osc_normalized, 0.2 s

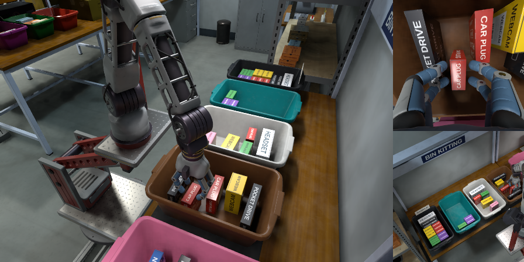R 638 -192 115, 0 0 -100, 100 -4 0, 40, tips 18 -28 147, 18 28 146, -18 28 147, -18 -28 147. Base. Camera 836 -613 731, -31 70 -64, 92 40 0

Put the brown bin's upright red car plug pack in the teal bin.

[0.001, -0.003, -0.046, 0.000, 0.000, 0.000, 0.37, 0.000, 0.000, 0.000, 0.000, 0.000, 0.000, 0.000, 0.000, 0.000, 0.000, 0.000, 0.000, 0.000, 0.000, 0.000]
